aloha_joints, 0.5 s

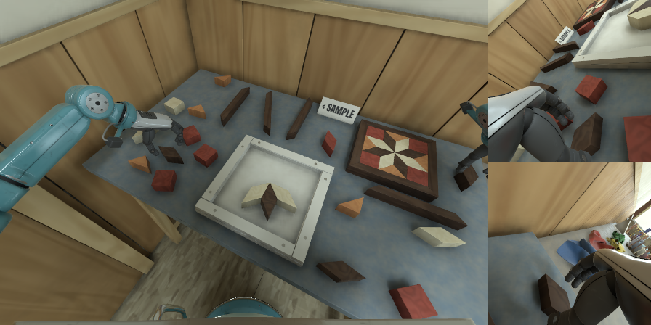R joints 54 61 -46 67 34 -92 99, 469 -636 50, 0 0 -100, -18 -98 0, 54, tips 15 12 125, 21 81 125, 4 82 125. L joints 52 41 -42 86 72 -67 -27, 556 224 55, 0 0 -100, -60 80 0, 56, tips 15 -11 124, 21 -82 125, 4 -82 125. Torso joints 311. Base. Camera 142 0 518, 61 0 -80, 0 -100 0
[0.911, 0.716, -0.731, 1.502, 1.265, -1.171, -0.471, 0.58, 0.015, -0.011, 0.124, 0.021, -0.082, 0.125, 0.004, -0.082, 0.125, 0.942, 1.069, -0.809, 1.162, 0.594, -1.610, 1.732, 0.56, 0.015, 0.012, 0.125, 0.021, 0.081, 0.125, 0.004, 0.082, 0.125, 0.311, 0.000, 0.000, 0.000]

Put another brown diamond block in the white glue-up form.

[0.911, 0.717, -0.731, 1.502, 1.265, -1.171, -0.471, 0.59, 0.015, -0.010, 0.124, 0.021, -0.082, 0.125, 0.004, -0.082, 0.125, 0.912, 1.055, -0.808, 1.132, 0.594, -1.562, 1.734, 0.38, 0.015, 0.021, 0.125, 0.021, 0.071, 0.125, 0.004, 0.072, 0.125, 0.310, 0.000, 0.000, 0.000]
